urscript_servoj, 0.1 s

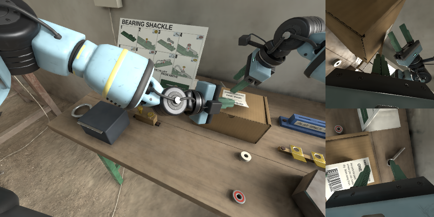R joints 130 26 -89 65 -84 71 -44, 709 -138 925, 30 31 -90, 95 -17 26, 57. L joints 145 16 -126 105 -21 -25 64, 581 -101 930, 52 -81 -28, 41 -5 91, 0. Torso joints 308. Base. Head 14 44. Camera 224 20 1212, 70 18 -70, 24 -97 0
servoj([2.2699, 0.4555, -1.5495, 1.1339, -1.4575, 1.2385, -0.7664]) # right
rq_move(123) # right
servoj([2.5305, 0.2792, -2.1909, 1.8334, -0.3693, -0.4302, 1.1118]) # left
rq_move(255) # left
set_torso([0.308])
set_base([0.000, 0.000, 0.0000])
set_head([0.2460, 0.7689])

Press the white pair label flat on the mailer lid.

servoj([2.2634, 0.4577, -1.5514, 1.1379, -1.4614, 1.2320, -0.7648]) # right
servoj([2.5297, 0.2779, -2.1905, 1.8308, -0.3692, -0.4274, 1.1122]) # left
set_base([0.000, 0.000, -0.0002])
set_head([0.2444, 0.7685])
